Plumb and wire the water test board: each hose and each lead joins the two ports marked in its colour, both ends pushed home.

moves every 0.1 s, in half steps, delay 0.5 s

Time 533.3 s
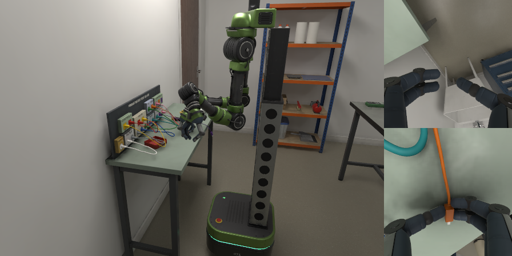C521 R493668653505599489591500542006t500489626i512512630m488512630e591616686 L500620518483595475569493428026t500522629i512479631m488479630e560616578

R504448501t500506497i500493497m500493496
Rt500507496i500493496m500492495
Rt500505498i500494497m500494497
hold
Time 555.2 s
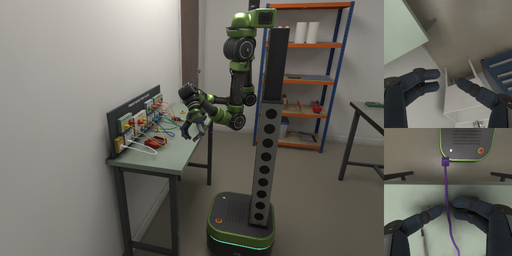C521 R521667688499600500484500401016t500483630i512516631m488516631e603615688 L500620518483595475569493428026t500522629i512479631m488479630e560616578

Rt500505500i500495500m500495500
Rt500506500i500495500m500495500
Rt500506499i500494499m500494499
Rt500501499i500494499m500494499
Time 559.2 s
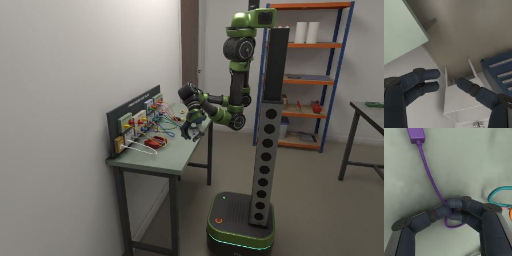C521 R501668671458591496410459511000t500495629i512506631m488505631e594616686 L500620518483596475569493428026t500522629i512479631m488479630e560616578

Rt500482500i500516500m500516500
Rt500481502i500517501m500517501
Rt500483503i500510501m500511501
R504502501t500485503m500505500
R504502501t500486504i500501500
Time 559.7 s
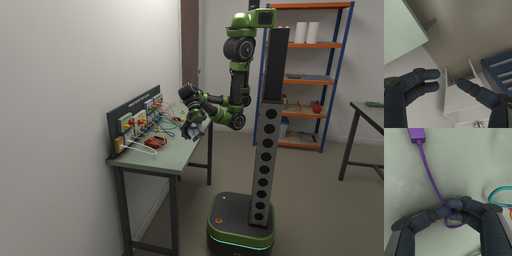C521 R501668671459591497409459511000t500493628i512508630m488507630e593616686 L500620518483596475569493428026t500522629i512479631m488479630e560616578

R506490500500502506500t500486505
R506476500497502511500
R507456502497502518500t500489505
R506442500496502520500
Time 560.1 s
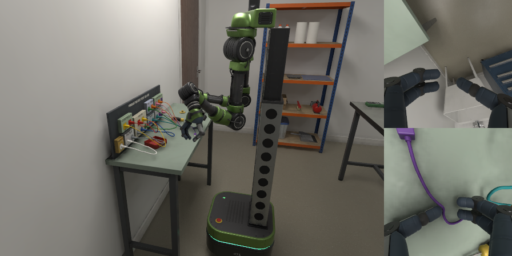C521 R501667671459591497409459511025t500480626i512523631m488523631e593616686 L500620518483595475569493428026t500522629i512479631m488479630e560616579

R504452501496502516500t500504500
Rt500508498
Rt500508498
Rt500505499
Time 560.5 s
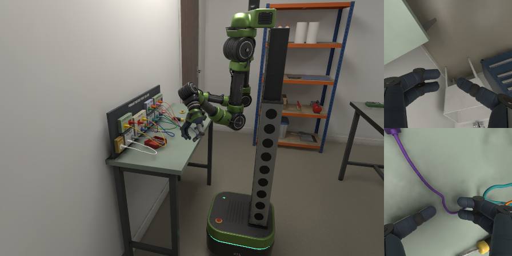C521 R501664671454589496412455512038t500468631i512523631m488523631e596616686 L500620518483596475569493428026t500522629i512479631m488479630e560616579

hold
hold
R499476498498502513500t500501499i500499499m500499499
R494452493497500524500t500504498i500497499m500497499
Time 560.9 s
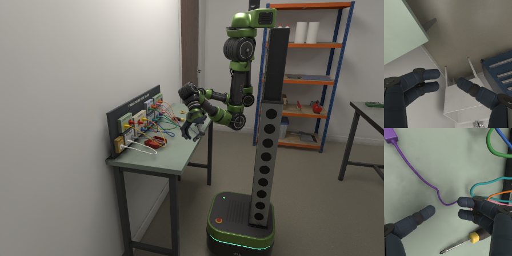C521 R501658671448586495415449514034t500472630i512523631m488523631e599616687 L500620518483595475569493428026t500522629i512479631m488479630e560616578

R492438486497480532500t500502499i500499500m500499500
R490436482502458535500t500503499i500498500m500498500
R494444479512438534500t500499501i500500501m500501501
R498452480522428531500t500502500i500498500m500498500
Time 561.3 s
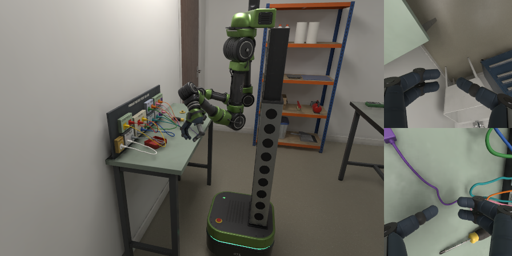C521 R501657671447585495416448514030t500476630i512523631m488523630e600616687 L500620518483595475569493428026t500522629i512479631m488479630e560616578

R502460480529424527500t500499501i500500501m500500501
R507466481535424521500
R509470481540424515500i500501500
R509472481543426510500
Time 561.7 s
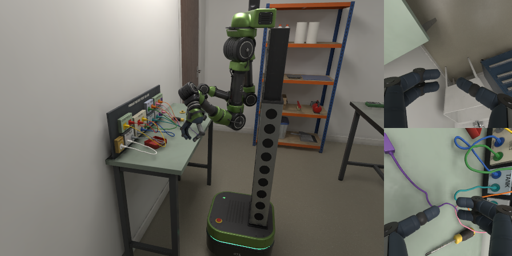C521 R499647668435575486425434503025t500479628i512521630m488521630e604615687 L500620518483595475569493428026t500522629i512479631m488479630e560616578

R509474481545426505500m500500499
R511476480548426500500
R512478478548426498500
R515482475548428494500
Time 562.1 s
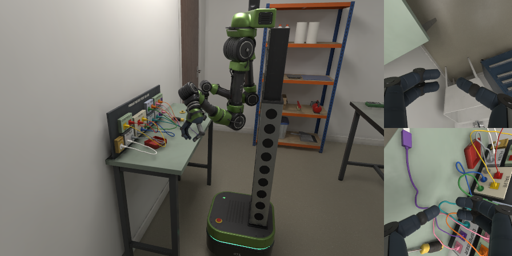C521 R499640664434568468444428460026t500478629i512521631m488521631e607614688 L500620518483595475569493428026t500522629i512479631m488479630e560616578

R515484473545428491500
R517488472544426487500
R519492471542424485500
R520498469541424484500
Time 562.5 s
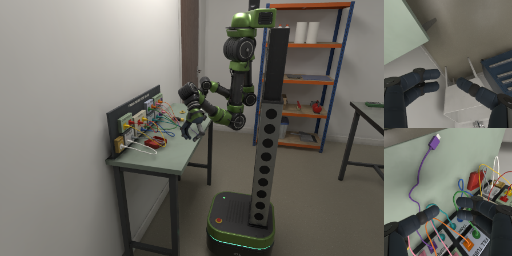C521 R501636660448576461472442423026t500478629i512521631m488521630e603615689 L500620518483595475569493428026t500522629i512479631m488479630e560616578

R520504469535424479500
R519510467532424476500
R516516470526422475500
R514522471521420481500
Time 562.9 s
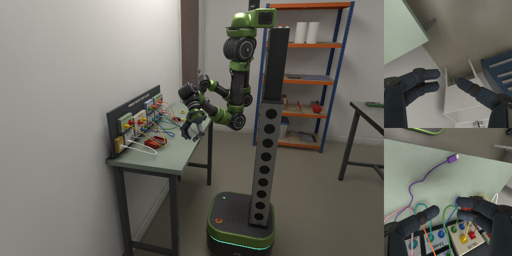C521 R504634655472590467513469406026t500478629i512521631m488521630e593616687 L500620518483595475569493428026t500522629i512479631m488479630e560616578

R515526475517418493500
R514528477510416505500
R515530479505414511500
R513534481502414514500
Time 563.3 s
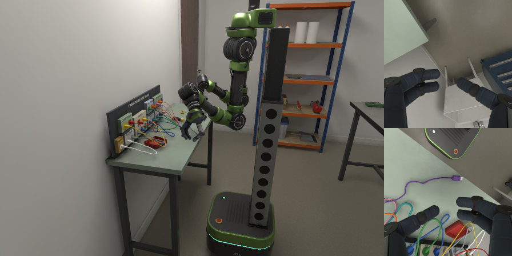C521 R507635651495597477547483414026t500478629i512521631m488521630e588616684 L500620518483595475569493428026t500522629i512479631m488479630e560616578

R511536482498414515500
R509540481496416516500
R509546481494418516500
R509552481494426514500
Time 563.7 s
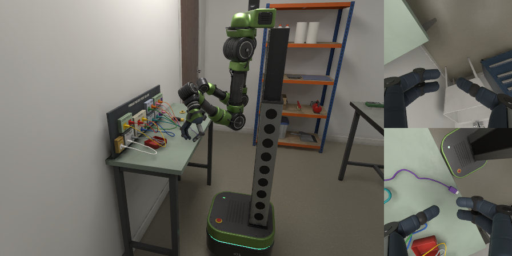C521 R509640646507599488583487445026t500478629i512521631m488521630e587616684 L500620518483596475569493428026t500522629i512479631m488479630e560616579

R508558485495448510500
R507560489
R507544494
R503524497498498501500
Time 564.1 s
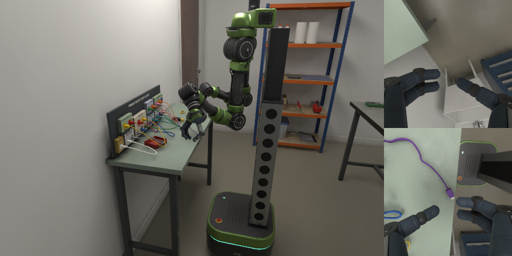C521 R511647643505599491600495493026t500478629i512521631m488521630e595616689 L500620518483596475569493428026t500522629i512479631m488479630e560616578

hold
R502500501
hold
hold
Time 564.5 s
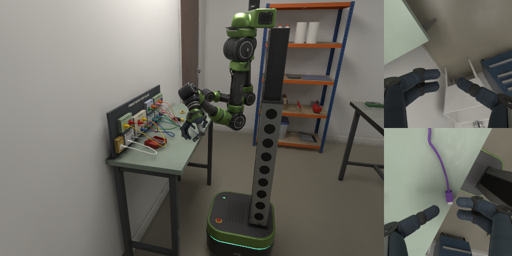C521 R512657640502599489598500522026t500478629i512521631m488521630e601615692 L500620518483595475569493428026t500522629i512479631m488479630e560616578

hold
R504516499500498500500
R506534498
R506546498
R504546499500498500500
R502538501
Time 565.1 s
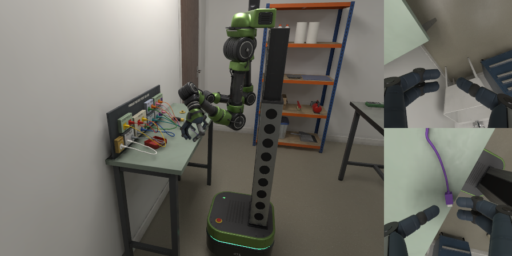C521 R512658640502599489597500522026t500478629i512521631m488521630e602615692 L500620518483595475569493428026t500522629i512479631m488479630e560616578

R502528501
R502516501
hold
hold
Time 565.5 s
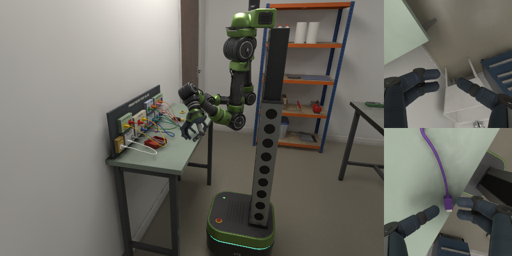C521 R512665639503599489597500523026t500478629i512521631m488521630e602615693 L500620518483595475569493428026t500522629i512479631m488479630e560616578

Rt500504500i500496500m500496500
Rt500508500i500493500m500493500
Rt500504498i500497499m500497499
Rt500508495i500493497m500493497
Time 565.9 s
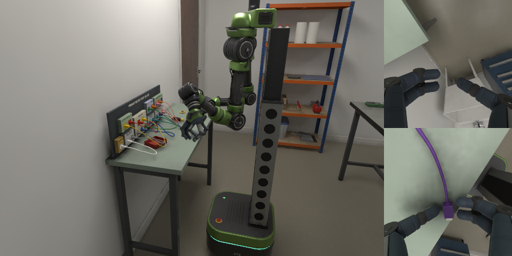C521 R512668640503599489597500524026t500478629i512521630m488521630e603615693 L500620518483595475569493428026t500522629i512479631m488479630e560616578

R502502501t500511494i500491496m500491496
hold
Rt500504499i500495499m500496499
hold
R500498500
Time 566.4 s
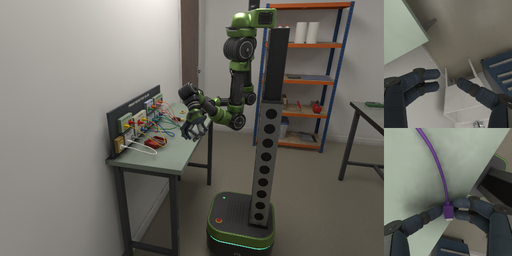C521 R512668639503599489597500524016t500484628i512516630m488516630e603615693 L500620518483596475569493428026t500522629i512479631m488479630e560616579

R502484499t500506498m500494498
R502464499t500505498m500495498
R502420499i500494498m500494498
R502390501t500506498
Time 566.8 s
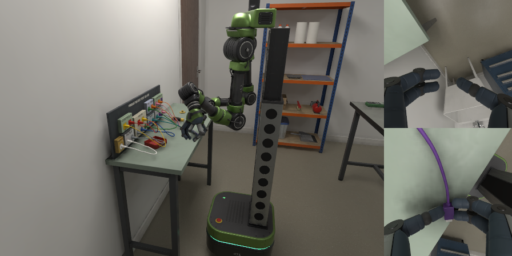C521 R512669640503599489597500524011t500487626i512514629m488514629e603615693 L500620518483595475569493428026t500522629i512479631m488479630e560616578

R502406501
Rt500507497i500493497m500493497
Rt500508495i500492496m500492496
Rt500506497i500494497m500494497
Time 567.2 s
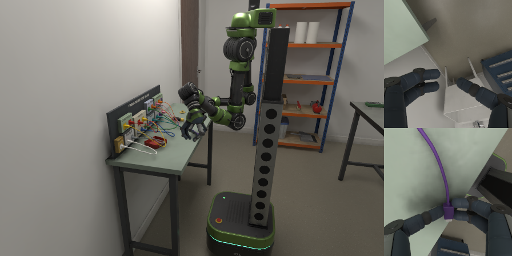C521 R512665639503599489597500524011t500486627i512514630m488514630e602615693 L500620518483595475569493428026t500522629i512479631m488479630e560616578

hold
hold
R497474505
R494448514500504500500
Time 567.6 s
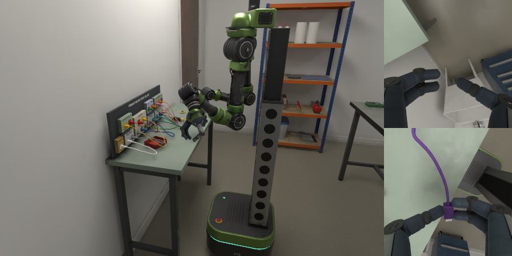C521 R512652640503599489597500524010t500486628i512514630m488514630e601615692 L500620518483595475569493428026t500522629i512479631m488479630e560616578

R479422535500520500500
R465410558501538498500
R451410581501556498500
R441420597501570498500t500507496i500493496
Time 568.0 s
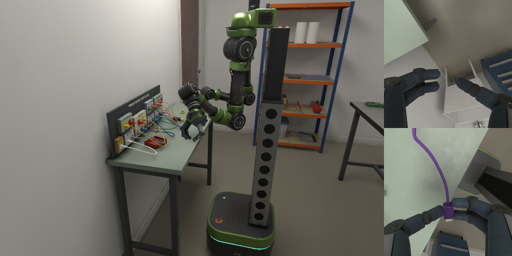C521 R512651640503599489597500524010t500486628i512514630m488514630e601615692 L500620518483595475569493428026t500522629i512479631m488479630e560616578

R438440606501580498500t500508495i500492496m500493496
R437456609501584496500t500509494i500491495m500492496
R436472607501586496500
R435480605501586496500t500509495m500491496
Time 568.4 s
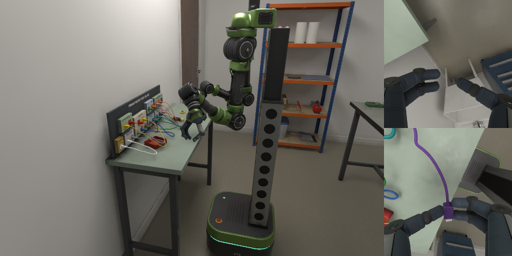C521 R508638646502599489599499510010t500486628i512514630m488514630e595616688 L500620518483595475569493428026t500522629i512479631m488479630e560616578

R437486602501586498500
R439488602501586498500
R439488602501588498500
R437488604499588498500
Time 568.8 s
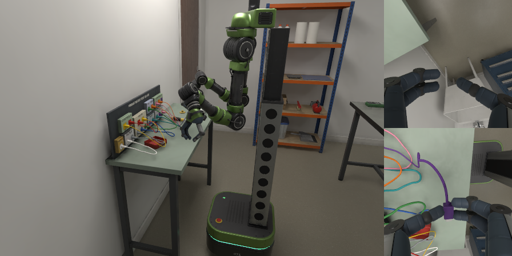C521 R497628664499599488594497465010t500487627i512514630m488514630e584616684 L500620518483595475569493428026t500522629i512479631m488479630e560616578

R434488607499586498500
R431488612499584498500
R426488616500580500500
R421492613501574502500
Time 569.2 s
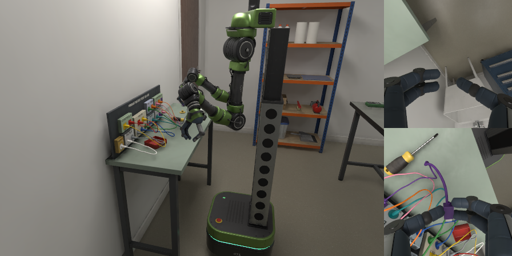C521 R485626681495599489564495424010t500487627i512514630m488514630e571614683 L500620518483595475569493428026t500522629i512479631m488479630e560616579

R412506597501562502500
R408520576498548499500
R417526550498528499500
R434524530
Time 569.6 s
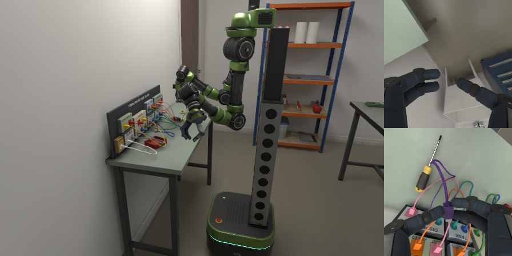C521 R473624700492599491518493402010t500487627i512514630m488514630e554609687 L500620518483595475569493428026t500522629i512479631m488479630e560616579

R462516513501504502500
R485508505
Rt500507497m500492496
Rt500505498i500493496m500494496
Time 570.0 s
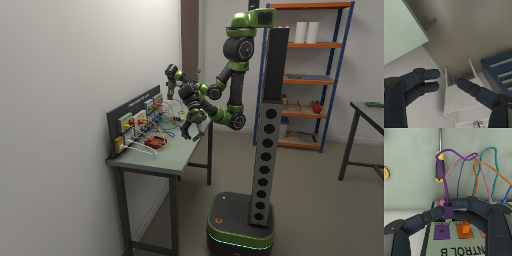C521 R460625715490599494485492401010t500487627i512514630m488514630e542603691 L500620518483595475569493428026t500522629i512479631m488479630e561616579

Rm500494497
hold
hold
hold
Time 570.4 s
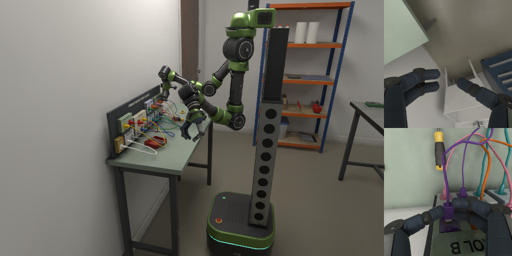C521 R451629718490599494479492402010t500487627i512514630m488514630e535598693 L500620518483595475569493428026t500522629i512479631m488479630e561616579

R500498500502498499500
R496498501504498499500
R492498502
R492498502
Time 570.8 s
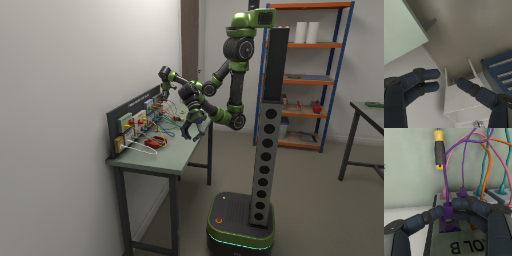C521 R451629718489599494480492402010t500486628i512514630m488514630e535598693 L500620518483595475569493428026t500522629i512479631m488479630e561616579

R491498505
R491498505
R489496505
R487496504t500507497i500492496m500493497
